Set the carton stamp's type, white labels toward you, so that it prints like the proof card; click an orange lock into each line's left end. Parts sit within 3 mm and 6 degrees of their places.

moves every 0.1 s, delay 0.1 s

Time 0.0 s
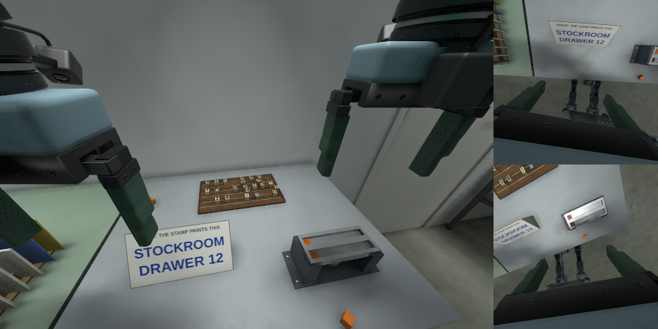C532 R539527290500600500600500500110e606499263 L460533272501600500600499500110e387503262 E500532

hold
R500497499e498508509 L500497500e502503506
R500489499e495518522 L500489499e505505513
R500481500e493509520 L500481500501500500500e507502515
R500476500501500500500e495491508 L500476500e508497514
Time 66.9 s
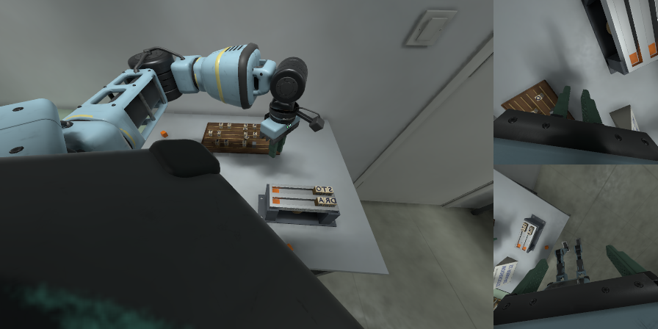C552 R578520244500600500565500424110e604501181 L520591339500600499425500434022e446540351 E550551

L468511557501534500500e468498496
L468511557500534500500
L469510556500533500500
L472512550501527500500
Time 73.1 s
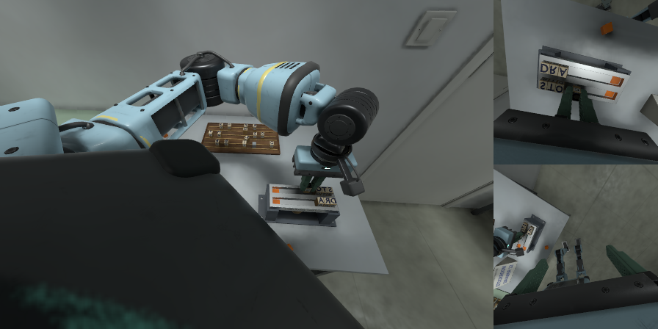C552 R578521244500600500565500424110e604501181 L539590304500600500400500506014e475540347 E550551

L500504500
L500505500
L500505500
L500505500
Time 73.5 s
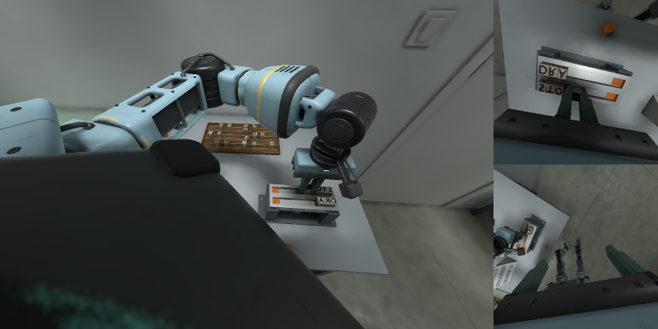C552 R578521244500600500565500424110e604501181 L539591304500600500400500507014e475541347 E550551

L500505500
hold
L500501500
hold
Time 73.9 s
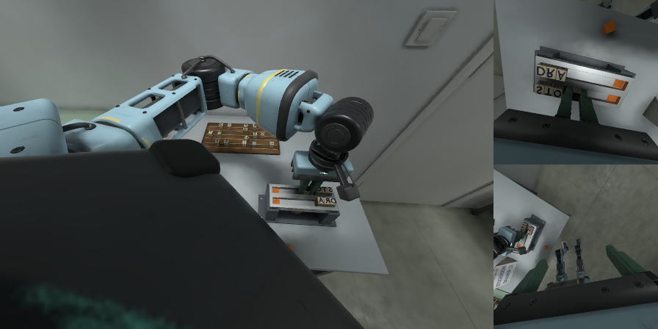C552 R578521244500600500565500424110e604501181 L539593303500600500400500507014e475542347 E550551

hold
L500500500500500500510
L500500500500500500505
hold
hold
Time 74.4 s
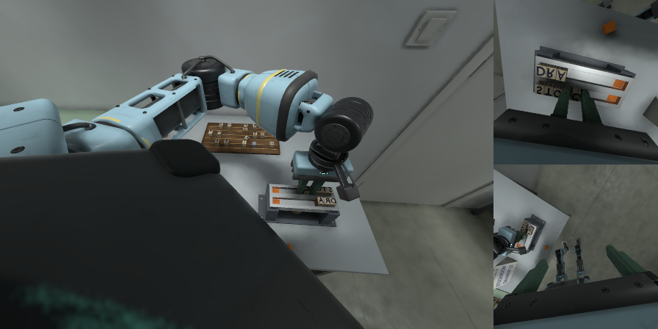C552 R578521244500600500565500424110e604501181 L539593304500600500400500507019e475542347 E550551

L500497500
L500491500
L498485503500499500500
L494481509500498500500
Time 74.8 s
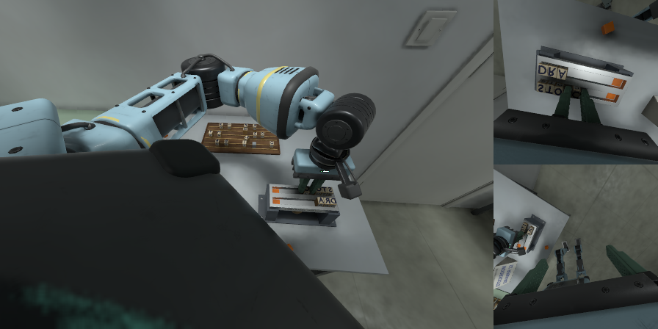C552 R578521244500600500565500424110e604501181 L539591304500600500400500506019e475542347 E550551

L486484521500494500500
L477492535500486500500e462493510
L470501546500478500500e451496510
L466506551500473500500
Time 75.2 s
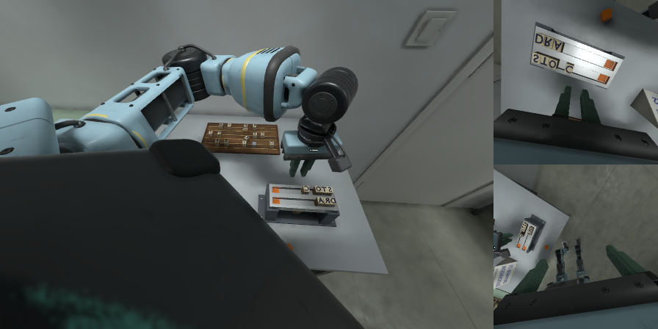C552 R578521244500600500565500424110e604501181 L532586315500600500400500491019e466538350 E550551

L464509553500471500500
L464509554500470500500
L465509553500471500500
L464509554500470500500
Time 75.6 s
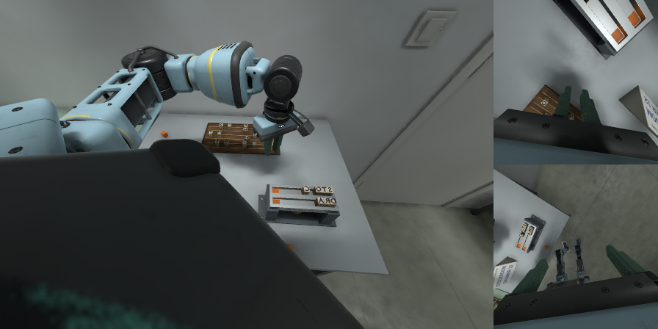C552 R578521244500600500565500424110e604501181 L516589338500600500413500450019e442540351 E550551

L464509554500470500500
L464509554500470501500e469497493
L465508554501471501500
L465508554501470500500
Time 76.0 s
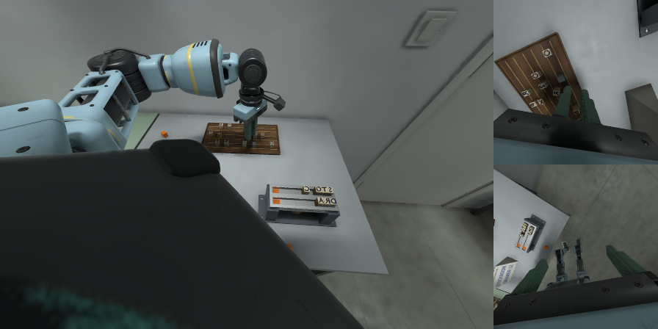C552 R578521244500600500565500424110e604501181 L501593361500600499444499417019e426540348 E550551

L465510554500470500500
L466510552500472500500
L471511545501478500500
L477512536501485500500
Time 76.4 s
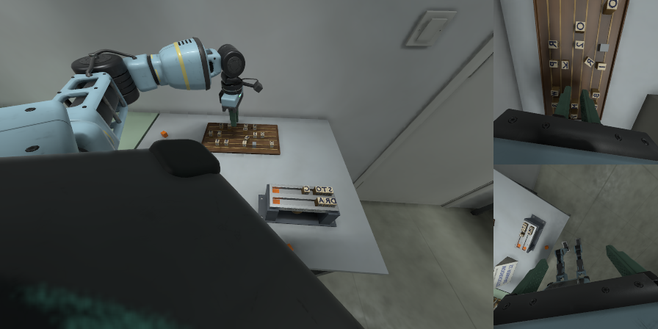C552 R578521244500600500565500424110e604501181 L485597384500600499483499401019e418541346 E550551

L485513524501492500500
L491512515
L495511507500499501500
L499508503
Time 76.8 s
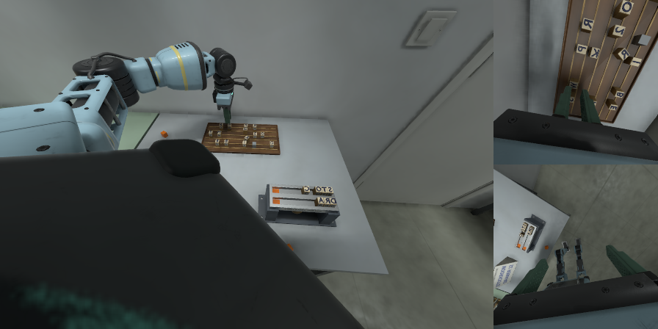C552 R578521244500600500565500424110e604501181 L479603394500600500494500400019e418542346 E550551

L500505500
hold
hold
L500500500
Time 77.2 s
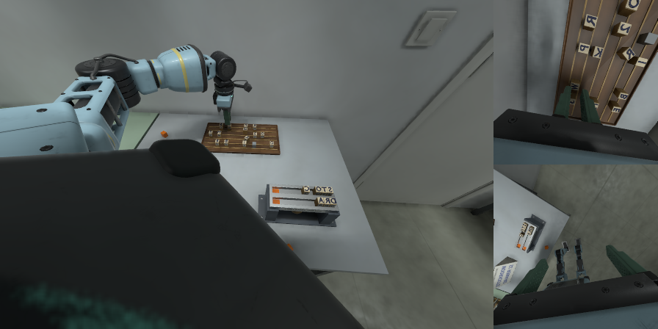C552 R578521244500600500565500424110e604501181 L479604394500600500494500400019e418543346 E550551

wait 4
L500500500500500500507
hold
hold
hold
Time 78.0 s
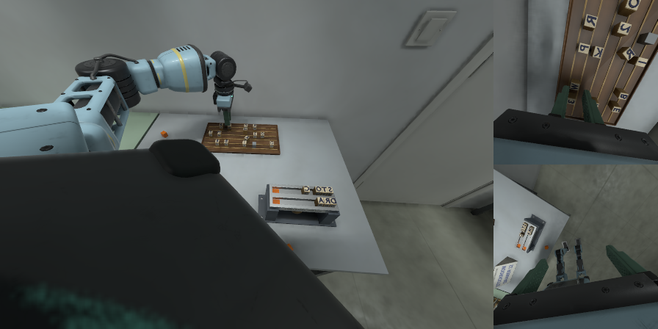C552 R578521244500600500565500424110e604501181 L479604394500600500494500400026e418543346 E550551

L501504501
L501511503
L501516503e502501500
L501517501e503500501
L501512500
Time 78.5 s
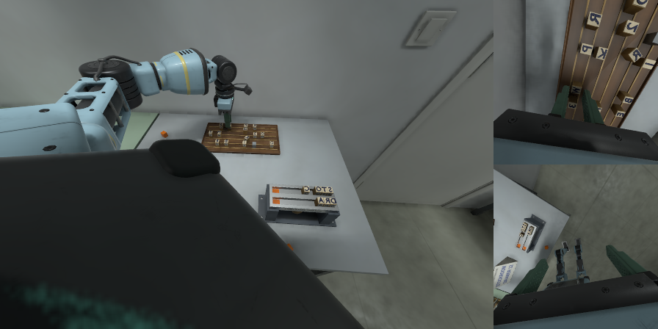C552 R578521244500600500565500424110e604501181 L479608395499600500494500400026e420543346 E550551

L500506500
hold
hold
hold
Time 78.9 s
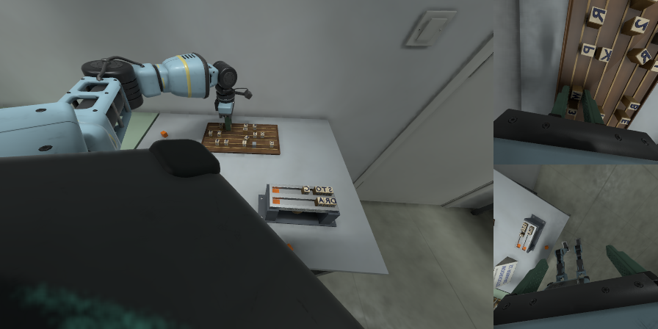C552 R578521244500600500565500424110e604501181 L479612395500600500494500400026e420543347 E550551

L500500500500500499474
hold
hold
hold
L500497500
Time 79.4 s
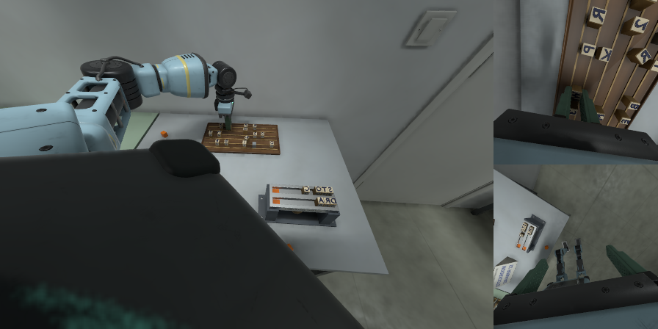C552 R578521244500600500565500424110e604501181 L479612395500600500494500400017e420543346 E550551

L500490500
L501482499
L502474497
L508472488
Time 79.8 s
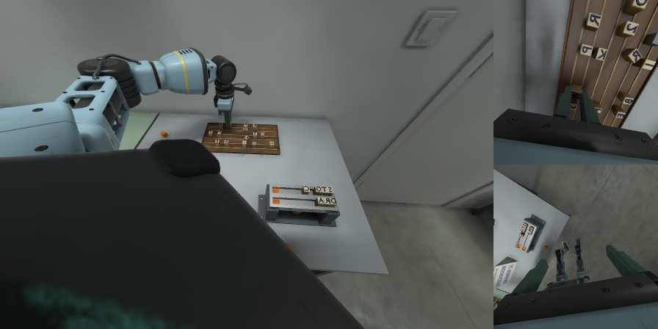C552 R578521244500600500565500424110e604501181 L479606394501600500494500400017e419542346 E550551

L516475473500500501500
L525480458
L531485449
L534488445
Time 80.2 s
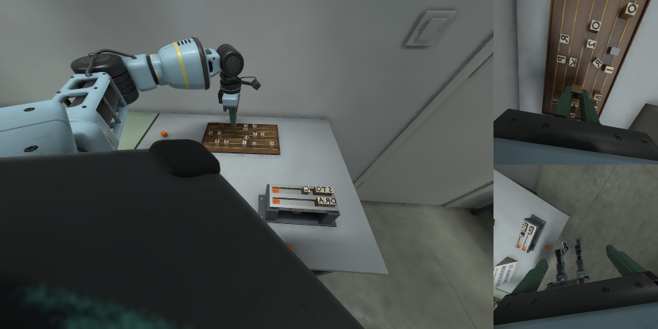C552 R578521244500600500565500424110e604501181 L488596381500600500494500400017e418540346 E550551

L534489444e514496505
L534490444
L535489444
L535490444
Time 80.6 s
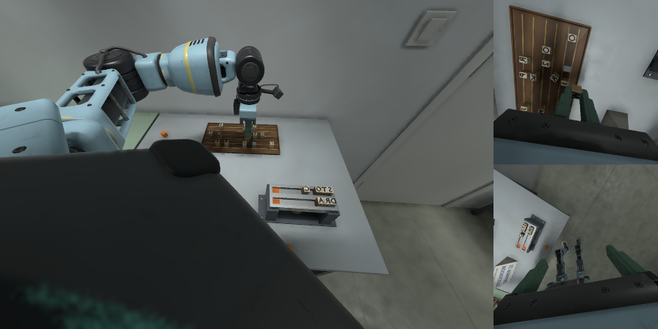C552 R578521244500600500565500424110e604501181 L503591357500600501494501400017e424539348 E550551

L534490445e538497507
L534490444e542495506
L534489444
L534490444
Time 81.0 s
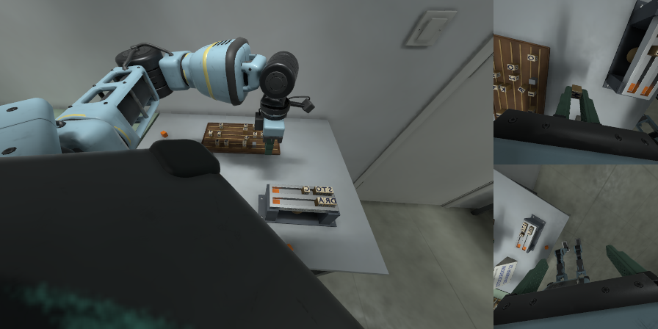C552 R578521244500600500565500424110e604501181 L518587333500600500494500400017e440538351 E550551

L535490445
L534491445e558495492
L533492447e558492487
L529498454e549496486
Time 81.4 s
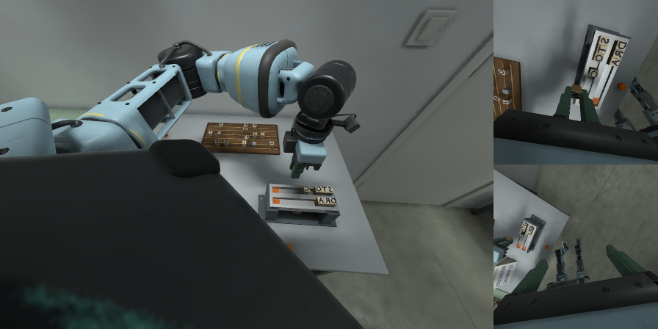C552 R578520244500600500565500424110e604501181 L532582309500600500494500400017e464537350 E550551

L522508465e537502487
L513514478
L505515491
L501513498
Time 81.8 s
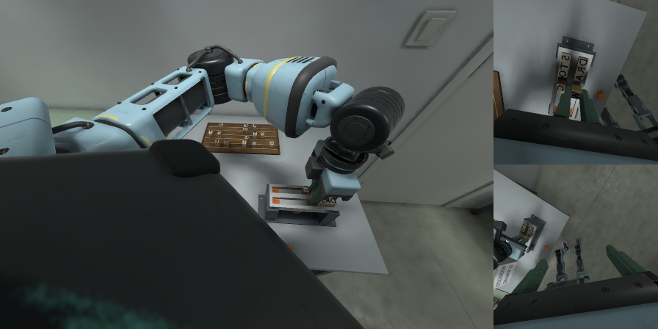C552 R578521244500600500565500424110e604501181 L541586295500600500494500400017e480537345 E550551

L500510500
L500505501
hold
L500500500
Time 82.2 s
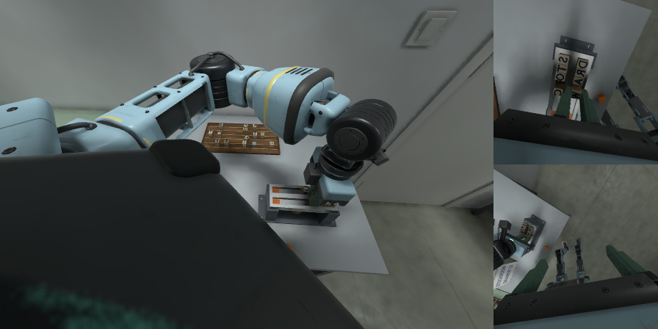C552 R578521244500600500565500424110e604501181 L541590296500600500494500400017e481540344 E550551

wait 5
L500501500
L500502501
L500503501
L500504500
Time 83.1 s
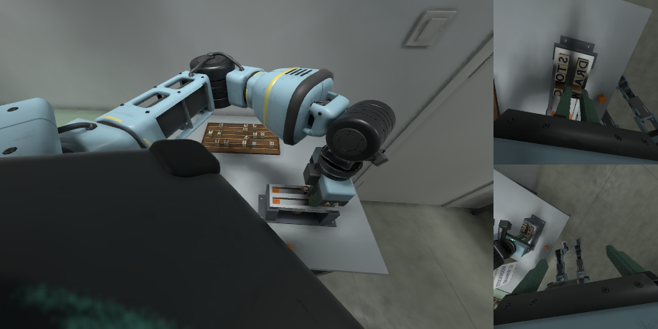C552 R578521244500600500565500424110e604501181 L541590296500600500494500400017e481540345 E550551

L501505500
L502506500
L502506500
L502505500
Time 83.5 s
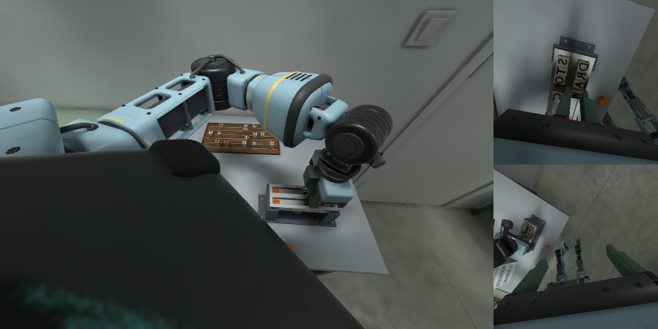C552 R578521244500600500565500424110e604501181 L541592296500600500494500400017e481541344 E550551

L502503500
hold
hold
hold
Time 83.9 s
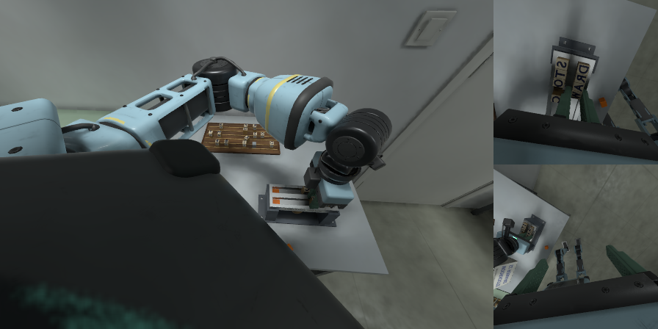C552 R578521244500600500565500424110e604501181 L542593296500600500494500400017e481542344 E550551

L500500500500500500510
L500500500500500500505
hold
hold
L500497500
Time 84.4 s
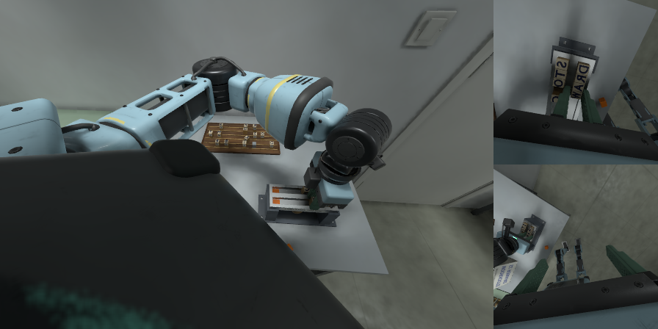C552 R578521244500600500565500424110e604501181 L542593296500600500494500400022e481542344 E550551

L500490500
L498483504500501500500
L494479511500503500500
L488484525500509500500
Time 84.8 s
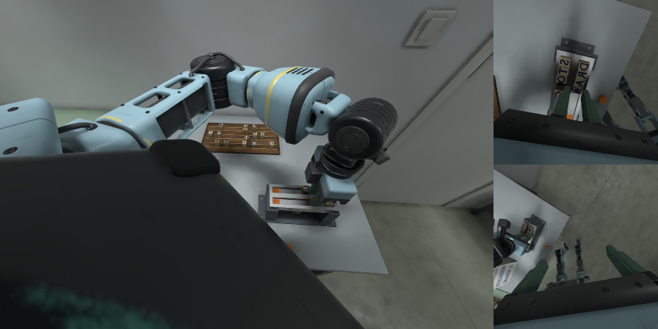C552 R578521244500600500565500424110e604501181 L541588297500600500493500400022e481540344 E550551

L480495542500518500500
L474505554500525500500e448501515
L471509559500530500500e444502512
L470510562500533500500e447503507
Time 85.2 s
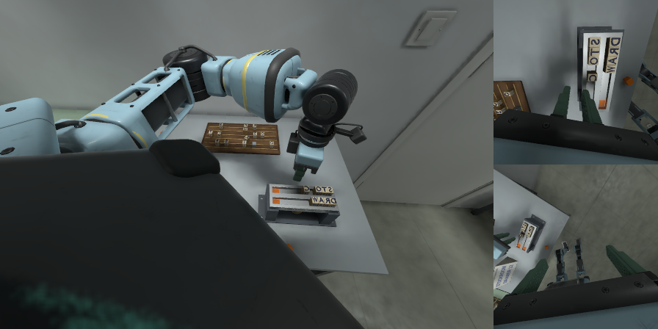C552 R578521244500600500565500424110e604501181 L532587316500600500465500406022e466539349 E550551

L470510562500534500500e449503504
L471510561500533500500e455502501
L471510562501534500500e461504498
L471509562501534500500e468501497
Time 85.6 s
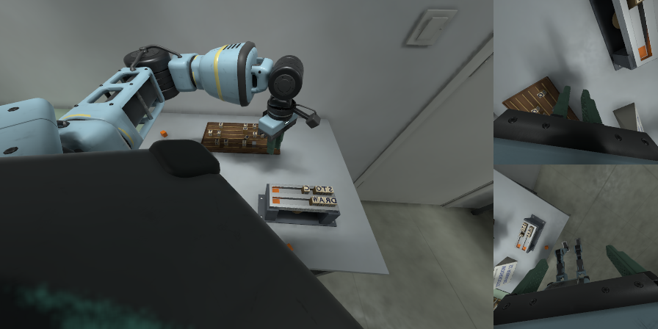C552 R578520244500600500565500424110e604501181 L519591342500600499425500434022e444539351 E550551

L471511562501534500500e472501496
L471512561500533500500e478503496
L472510561500533500500e485500497
L474513554501529500500
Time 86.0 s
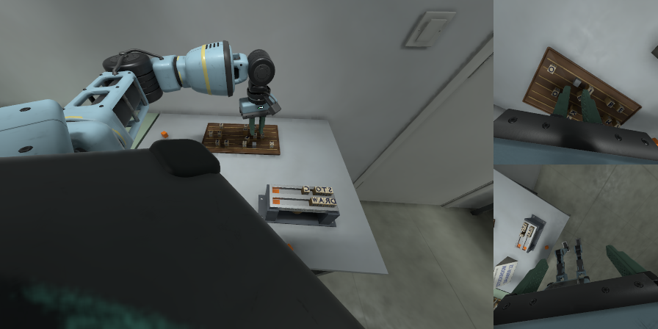C552 R578521244500600500565500424110e604501181 L506596369500600499403500477022e432541350 E550551

L480513544501521500500
L486513531501512500500
L492513519501506500500
L496512510
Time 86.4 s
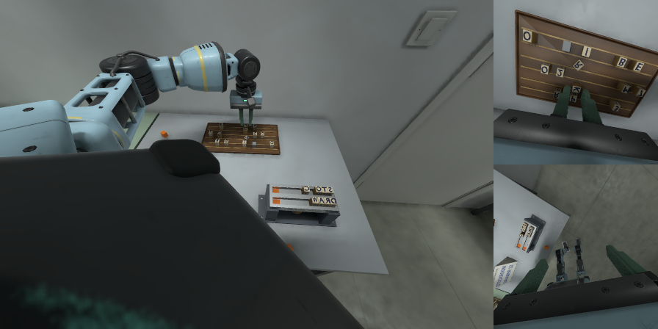C552 R578521244500600500565500424110e604501181 L498601386500600499400500504022e430542349 E550551

L499509504
L501506501
hold
hold
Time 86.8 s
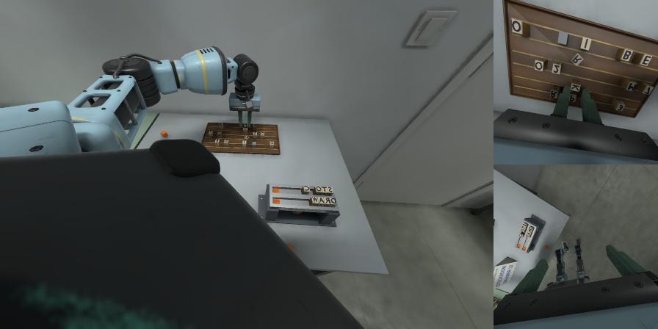C552 R578521244500600500565500424110e604501181 L497605388500600500400500505022e430543349 E550551

hold
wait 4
L500507499
L501513499
L501516500
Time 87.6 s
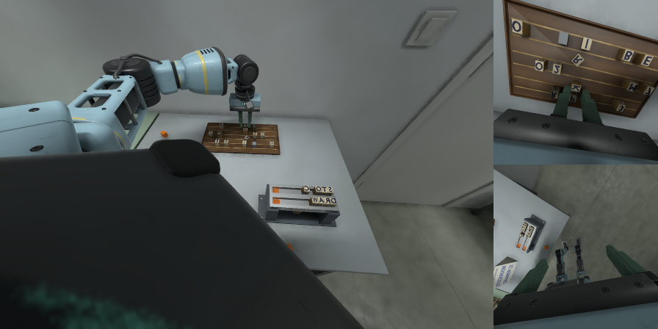C552 R578521244500600500565500424110e604501181 L497606388500600500400500505022e430544349 E550551

L500515500
L499509500
L500503500
hold
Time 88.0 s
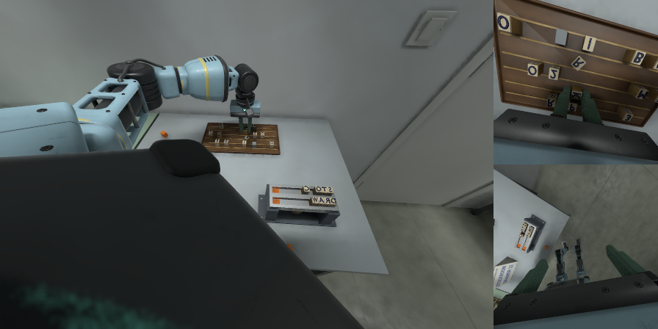C552 R578521244500600500565500424110e604501181 L498612388500600500400500505022e431546349 E550551

hold
L500500500500500500478
hold
hold
hold
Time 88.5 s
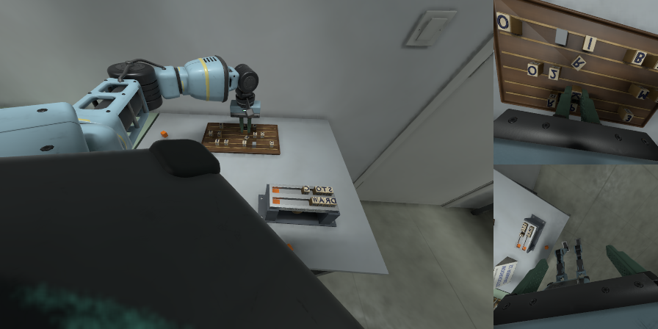C552 R578521244500600500565500424110e604501181 L498612388500600500400500505017e431546349 E550551

L500497500
L500490500
L500481499
L501474497
